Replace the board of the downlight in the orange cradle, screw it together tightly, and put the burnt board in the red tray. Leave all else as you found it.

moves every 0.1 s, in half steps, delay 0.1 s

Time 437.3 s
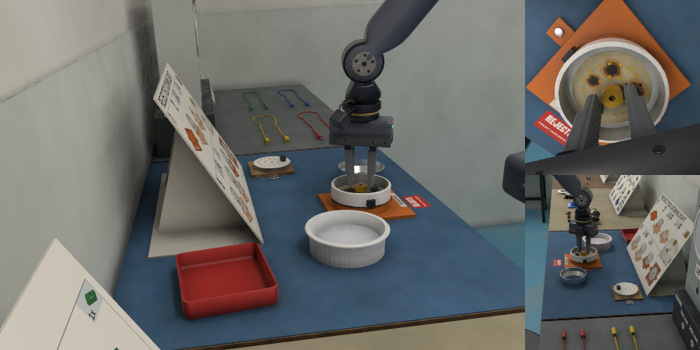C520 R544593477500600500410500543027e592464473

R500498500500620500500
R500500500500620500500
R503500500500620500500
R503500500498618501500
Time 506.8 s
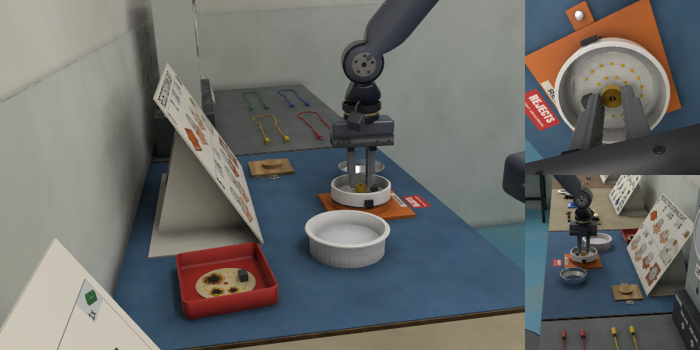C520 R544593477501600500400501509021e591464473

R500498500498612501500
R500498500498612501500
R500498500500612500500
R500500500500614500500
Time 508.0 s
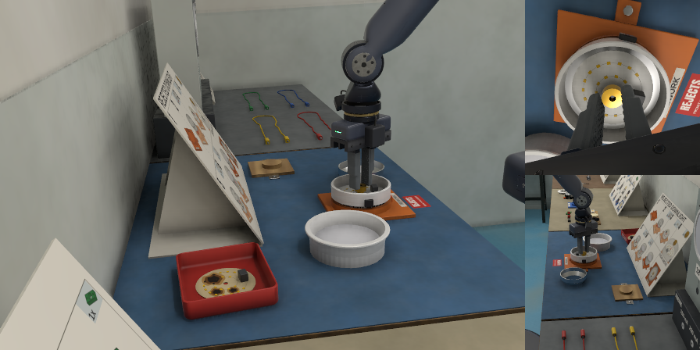C520 R544593477501600500587499549021e591464473

R500498500501614502500
R501498502501614502500
R501498502498612501500
R500498500498612501500
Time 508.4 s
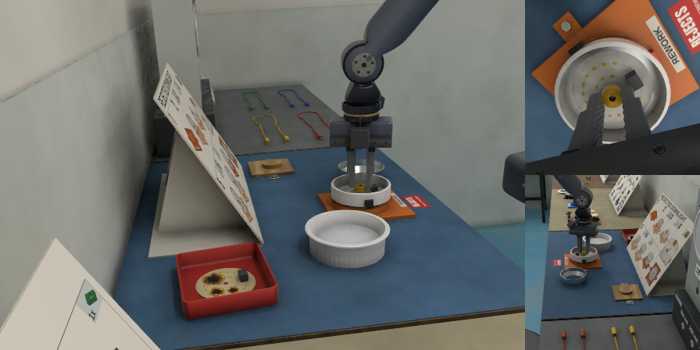C520 R544593477501600500595500468021e591464473

R500500500500612500500
R500500500500612500500
R500498500500606500500
R500498500500566500500
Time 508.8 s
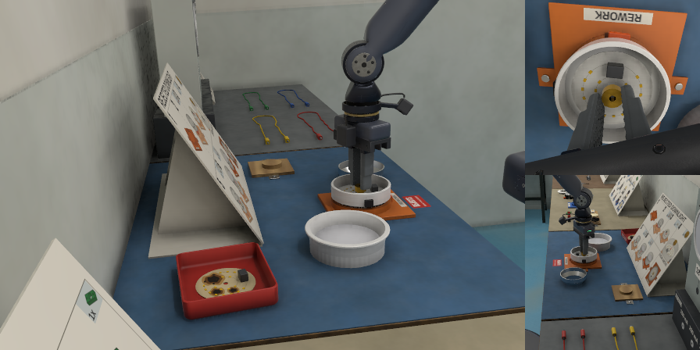C520 R544593477500600500539500408021e591464473

R500498500500524500500
hold
hold
R502498499500500500510
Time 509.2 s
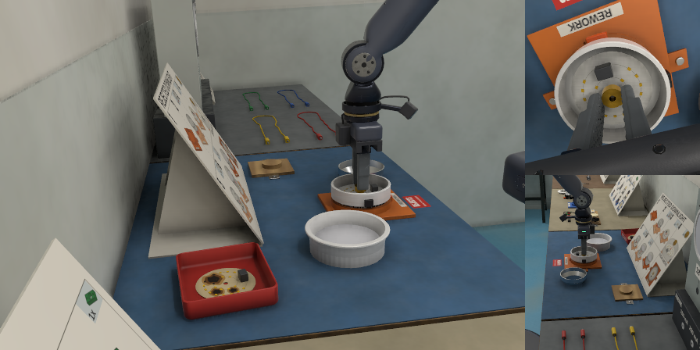C520 R544593477500600500510500401021e591464473

R502498499500500500506
hold
R501500502
R501500502500474500500
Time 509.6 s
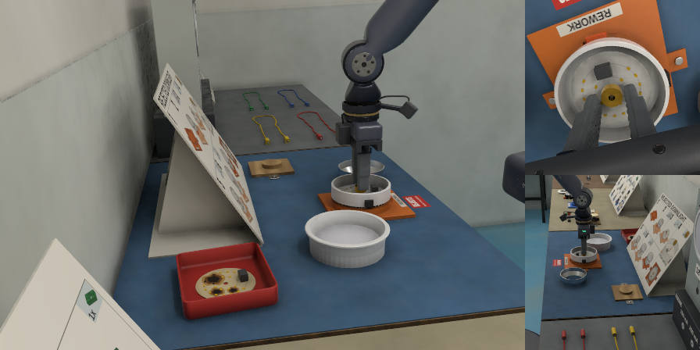C520 R544593477500600500510500401027e591464473

R501498502500430500500
R503496500500400500500
R502498499500390500500
R500500500500386500500
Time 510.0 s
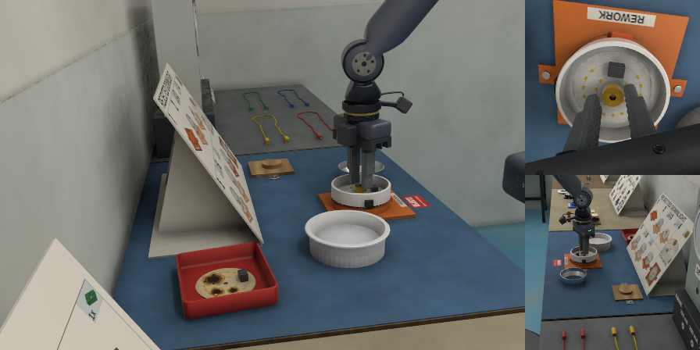C520 R544593477501600500561500420027e592464473

R500500500498388501500
R501498502498388501500
R501498502500388500500
R501500502500388500500
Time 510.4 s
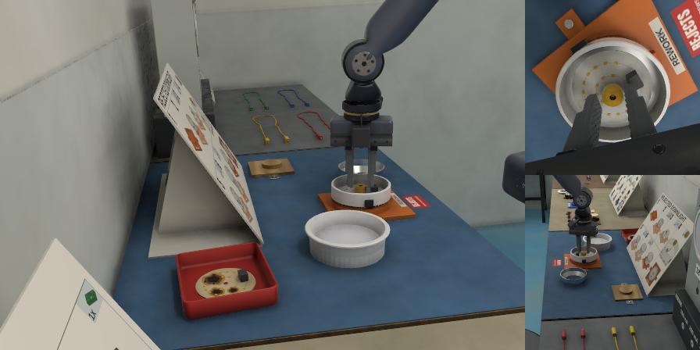C520 R544593477500600500600500493027e592464473

R502500499500388500500
R502498499501388502500
R500498500501388502500
R501500502500388500500
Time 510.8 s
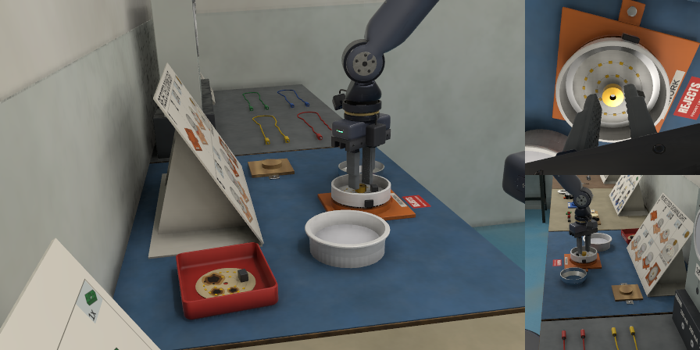C520 R544593477500600500571500570027e592464473

R501500502500388500500
R501500502500388500500
R502502499500388500500
R502506499500388500500
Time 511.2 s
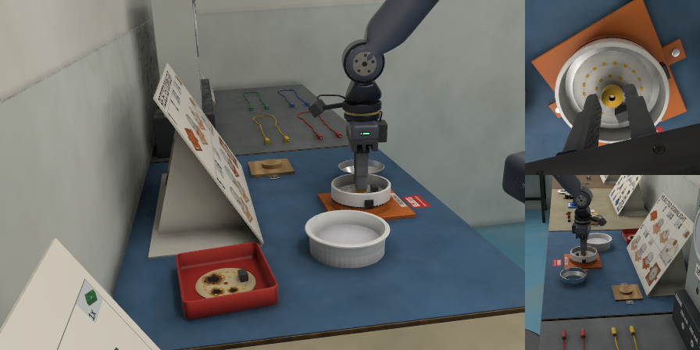C520 R544593477500600500496500600027e592464473

R500506500500386500500
R501504502500412500500
R501500502501458502500
hold
